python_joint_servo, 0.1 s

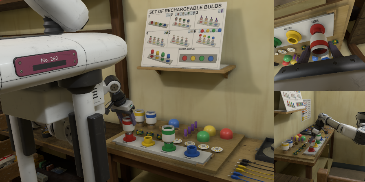R joints -90 87 78 129 99 82 141, 661 162 925, 40 0 -92, 0 100 0, 60. Torso joints 587. Base. Camera -325 -634 1378, 78 58 -23, 58 -81 -6
arm.servo_j([-1.564, 1.524, 1.363, 2.248, 1.734, 1.439, 2.460])
arm.gripper.move(0.060)
torso.move(0.587)
base.move(0.000, 0.000, 0.000)

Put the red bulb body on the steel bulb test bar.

arm.servo_j([-1.563, 1.522, 1.366, 2.248, 1.734, 1.439, 2.460])
arm.gripper.move(0.068)
